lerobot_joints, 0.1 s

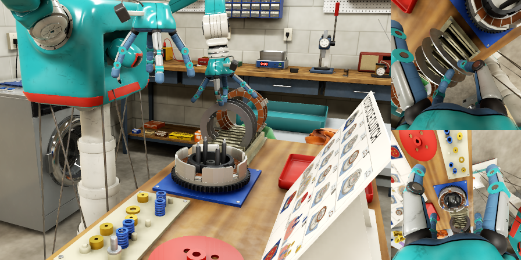R joints 129 93 -122 112 -65 82 93, 382 -405 1150, -1 0 -100, -50 87 1, 126, tips 0 -73 123, 72 0 123, 0 72 123, -72 0 123. L joints 119 19 -111 88 -64 53 -16, 439 -22 1023, 13 -2 -99, -9 -100 1, 13, tips 0 13 123, 96 0 108, 0 -13 123, -92 0 112. Torso joints 508. Base. Camera 657 -1074 1242, -26 92 -28, 96 28 2
{"right_j1.pos": 128.6, "right_j2.pos": 92.7, "right_j3.pos": -122.0, "right_j4.pos": 111.9, "right_j5.pos": -65.2, "right_j6.pos": 82.3, "right_j7.pos": 93.4, "right_grip.pos": 100, "right_thumb_x.pos": 0.0, "right_thumb_y.pos": -72.6, "right_thumb_z.pos": 123.2, "right_index_x.pos": 72.4, "right_index_y.pos": 0.0, "right_index_z.pos": 123.3, "right_middle_x.pos": 0.0, "right_middle_y.pos": 72.4, "right_middle_z.pos": 123.3, "right_ring_x.pos": -72.4, "right_ring_y.pos": 0.0, "right_ring_z.pos": 123.3, "left_j1.pos": 118.7, "left_j2.pos": 18.9, "left_j3.pos": -111.5, "left_j4.pos": 88.2, "left_j5.pos": -63.8, "left_j6.pos": 53.4, "left_j7.pos": -15.5, "left_grip.pos": 10, "left_thumb_x.pos": 0.0, "left_thumb_y.pos": 12.9, "left_thumb_z.pos": 122.9, "left_index_x.pos": 96.2, "left_index_y.pos": 0.0, "left_index_z.pos": 108.3, "left_middle_x.pos": 0.0, "left_middle_y.pos": -13.1, "left_middle_z.pos": 122.8, "left_ring_x.pos": -92.0, "left_ring_y.pos": 0.0, "left_ring_z.pos": 112.2, "t1.pos": 508.0, "forward.pos": 0.0, "left.pos": 0.0, "turn_left.pos": 0.0}

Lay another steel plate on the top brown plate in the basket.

{"right_j1.pos": 128.6, "right_j2.pos": 92.7, "right_j3.pos": -122.0, "right_j4.pos": 111.9, "right_j5.pos": -65.2, "right_j6.pos": 82.3, "right_j7.pos": 93.4, "right_grip.pos": 100, "right_thumb_x.pos": 0.0, "right_thumb_y.pos": -72.5, "right_thumb_z.pos": 123.2, "right_index_x.pos": 72.3, "right_index_y.pos": 0.0, "right_index_z.pos": 123.3, "right_middle_x.pos": 0.0, "right_middle_y.pos": 72.3, "right_middle_z.pos": 123.3, "right_ring_x.pos": -72.3, "right_ring_y.pos": 0.0, "right_ring_z.pos": 123.3, "left_j1.pos": 118.2, "left_j2.pos": 18.6, "left_j3.pos": -111.8, "left_j4.pos": 88.1, "left_j5.pos": -64.3, "left_j6.pos": 52.8, "left_j7.pos": -15.3, "left_grip.pos": 4, "left_thumb_x.pos": 0.0, "left_thumb_y.pos": 8.9, "left_thumb_z.pos": 122.9, "left_index_x.pos": 95.8, "left_index_y.pos": 0.0, "left_index_z.pos": 108.8, "left_middle_x.pos": 0.0, "left_middle_y.pos": -9.1, "left_middle_z.pos": 122.8, "left_ring_x.pos": -95.7, "left_ring_y.pos": 0.0, "left_ring_z.pos": 108.6, "t1.pos": 508.1, "forward.pos": 0.0, "left.pos": 0.0, "turn_left.pos": 0.0}
